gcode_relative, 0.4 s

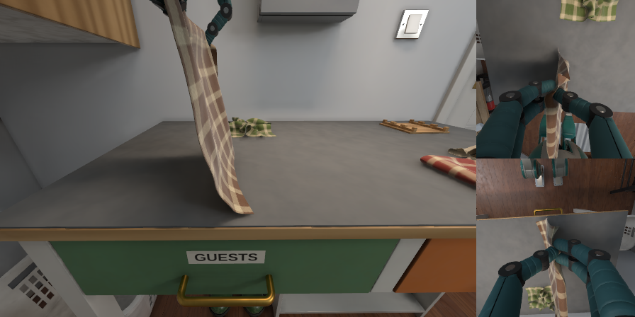R 372 55 409, 0 0 -100, 0 100 0, 0, tips 0 -4 142, 12 5 145, -12 6 145. L 554 61 408, 1 0 -100, 3 -100 0, 0, tips 0 4 142, 12 -8 145, -12 -5 144. Base. Head 0 25. Camera 191 0 343, 91 0 -42, 0 -100 0

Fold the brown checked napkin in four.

T1 G91 G1 X-9.4 Y12.3 Z26.4
T2 G91 G1 X-9.7 Y11.9 Z26.4
